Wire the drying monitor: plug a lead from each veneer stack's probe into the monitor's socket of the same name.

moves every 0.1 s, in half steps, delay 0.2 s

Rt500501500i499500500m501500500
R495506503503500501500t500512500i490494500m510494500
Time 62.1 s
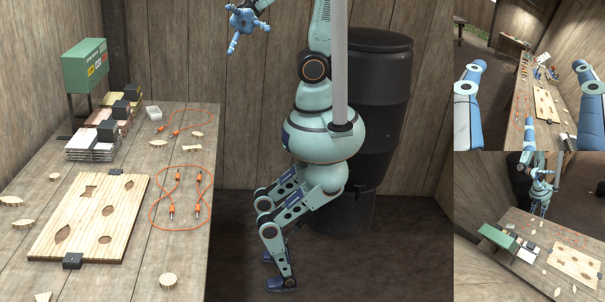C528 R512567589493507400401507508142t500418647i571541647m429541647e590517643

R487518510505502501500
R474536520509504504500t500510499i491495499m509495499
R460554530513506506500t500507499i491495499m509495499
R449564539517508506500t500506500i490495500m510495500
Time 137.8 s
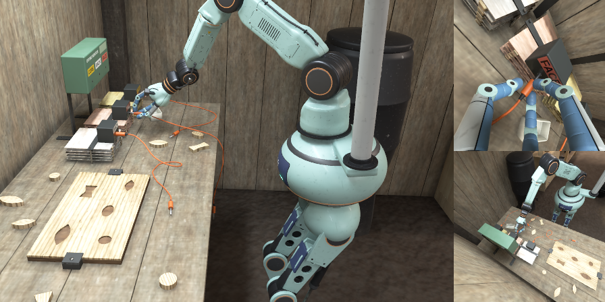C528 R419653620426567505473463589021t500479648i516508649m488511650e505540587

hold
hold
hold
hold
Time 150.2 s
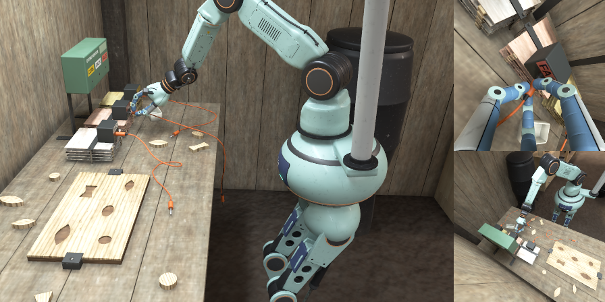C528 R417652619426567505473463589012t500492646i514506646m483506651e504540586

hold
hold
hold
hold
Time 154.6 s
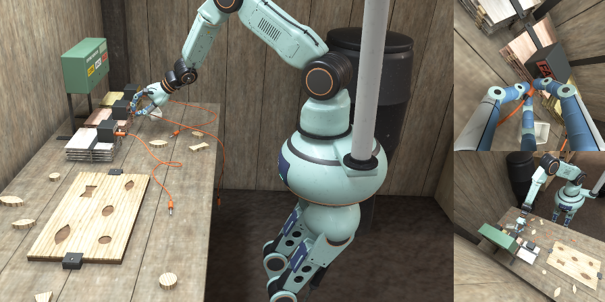C528 R417652619426567505473463589012t500492646i514506646m483506651e504540586

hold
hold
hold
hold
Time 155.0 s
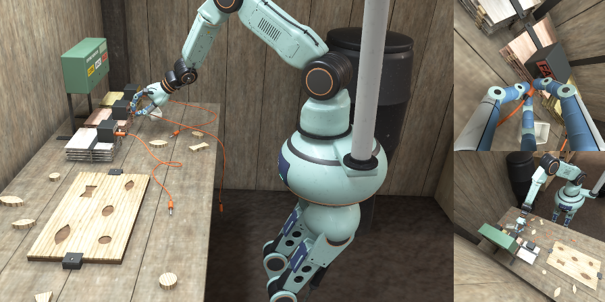C528 R417652619426567505473463589012t500492646i514506646m483506651e504540586

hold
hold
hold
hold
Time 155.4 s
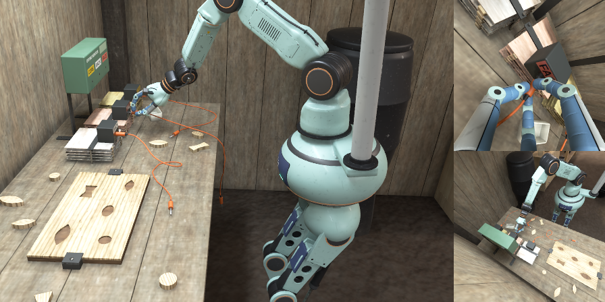C528 R417652619426567505473463589012t500492646i514506646m483506651e504540586

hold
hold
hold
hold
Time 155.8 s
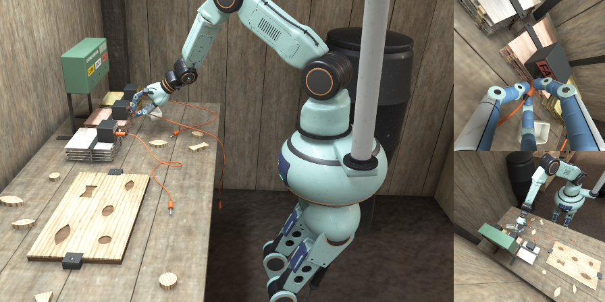C528 R417652619426567505473463589012t500492646i514506646m483506651e504540586

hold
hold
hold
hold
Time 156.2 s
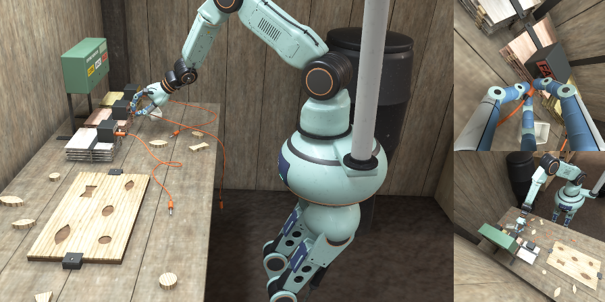C528 R417652619426567505473463589012t500492646i514506646m483506651e504540586

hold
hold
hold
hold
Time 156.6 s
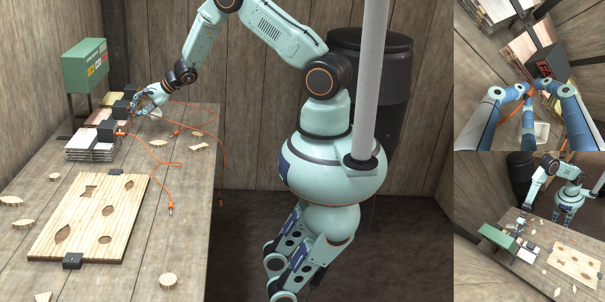C528 R417652619426567505473463589012t500492646i514506646m483506651e504540586

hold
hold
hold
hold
